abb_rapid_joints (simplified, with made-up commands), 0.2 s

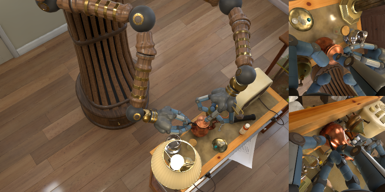R joints -46 99 136 94 145 81 43, 780 132 954, 42 80 -42, 20 38 91, 21, tips 0 -50 179, 12 0 180, 0 -10 162, -11 0 179. L joints 48 79 -86 80 -76 70 -23, 816 210 1016, 11 -53 -84, 61 -63 48, 13, tips 0 -1 178, 34 0 132, 0 -34 133, -34 0 132. Torso joints 353. Camera 1170 -306 2253, -42 22 -88, 44 90 1
T_ROB_R: MoveAbsJ [-45.9,99.3,136.5,94.4,144.7,80.7,42.6], v10, fine, tool0;
T_ROB_R: g_MoveTo 20.6;
T_ROB_R: Set_thumb [0.0,-49.8,178.8];
T_ROB_R: Set_index [12.0,-0.3,179.7];
T_ROB_R: Set_middle [0.0,-9.6,161.5];
T_ROB_R: Set_ring [-11.1,-0.2,179.4];
T_ROB_L: MoveAbsJ [47.9,79.4,-86.0,80.2,-76.5,69.9,-22.6], v10, fine, tool0;
T_ROB_L: g_MoveTo 13.2;
T_ROB_L: Set_thumb [0.0,-1.0,177.9];
T_ROB_L: Set_index [34.0,-0.3,132.1];
T_ROB_L: Set_middle [0.0,-33.8,132.6];
T_ROB_L: Set_ring [-34.2,0.1,132.1];
Set_torso [353.0];

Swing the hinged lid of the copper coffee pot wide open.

T_ROB_R: MoveAbsJ [-45.9,99.2,136.5,94.3,144.8,80.6,42.6], v10, fine, tool0;
T_ROB_R: g_MoveTo 24.3;
T_ROB_R: Set_thumb [0.0,-49.6,178.2];
T_ROB_R: Set_index [6.0,0.7,176.7];
T_ROB_R: Set_middle [0.0,-6.4,163.6];
T_ROB_R: Set_ring [-7.1,0.8,177.4];
T_ROB_L: MoveAbsJ [48.0,81.4,-87.2,83.9,-79.4,68.7,-18.9], v80, fine, tool0;
T_ROB_L: g_MoveTo 14.4;
T_ROB_L: Set_thumb [0.0,0.3,178.6];
T_ROB_L: Set_index [34.2,-0.3,132.0];
T_ROB_L: Set_middle [0.0,-33.9,132.5];
T_ROB_L: Set_ring [-33.9,0.1,132.2];
